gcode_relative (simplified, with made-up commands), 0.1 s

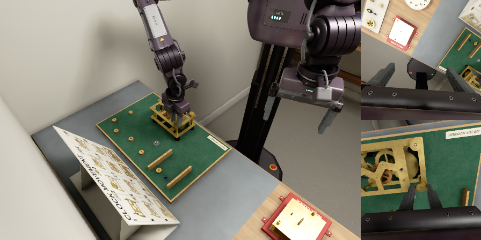R 394 -306 127, 0 0 -100, 44 90 0, 26. L 540 62 407, 0 0 -100, 0 -100 0, 110. Base. Camera 999 -26 811, -64 -28 -71, -38 92 -2

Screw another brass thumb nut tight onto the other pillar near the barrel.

T1 G91 G1 X0.0 Y0.0 Z0.0 A0.0 B0.0 C0.0 S11.3
